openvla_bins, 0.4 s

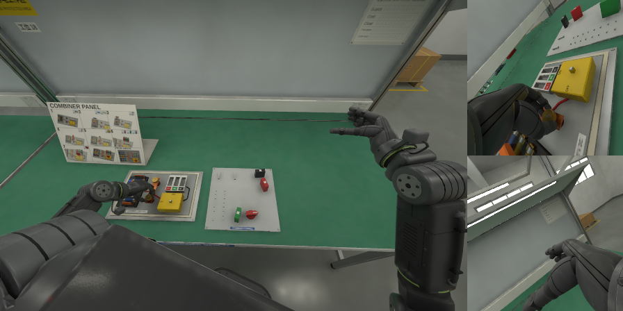R 280 -89 421, -65 -39 65, 72 -59 37, 81, tips 13 -10 103, 18 89 104, 3 90 105, -11 90 102, -24 88 86. L -357 173 693, -1 64 77, -59 62 -52, 17, tips 15 -25 104, 20 -55 105, 4 -53 105, -8 -36 47, -18 -35 43. Base. Camera 1549, 0 -64 -77

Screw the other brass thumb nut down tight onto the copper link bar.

128 128 128 128 128 128 255 128 128 128 128 128 128 128 128 128 128 128 128 128 128 128 128 128 128 128 146 149 5 128 128 128 128 128 128 128 128 128 128 128 128 128 128 128 128 128 128
